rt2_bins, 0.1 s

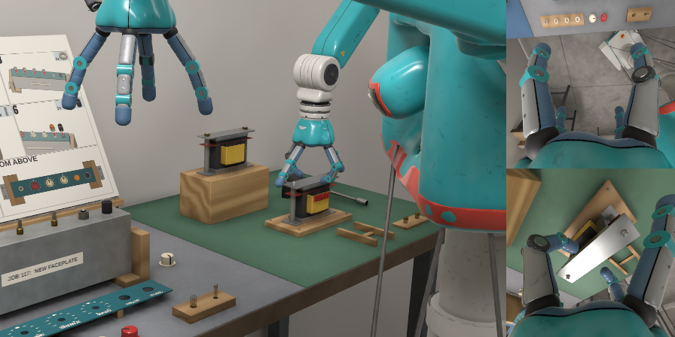R 211 -452 938, 0 1 -100, -74 67 1, 47, tips 0 -30 111, 94 0 110, 0 30 111, -96 0 109. L 436 175 1190, 0 0 -100, 0 -100 0, 126, tips 0 73 123, 73 0 123, 0 -73 123, -73 0 123. Base. Camera 288 948 1324, 3 -97 -25, -100 -4 3

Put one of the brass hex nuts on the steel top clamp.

0 128 128 134 128 128 128 161 128 128 128 128 128 128 128 128 128 128 128 128 128 128 128 128 128 128 0 128 128 128 128 128 128 128 128 128 128 128 128 128 128 128
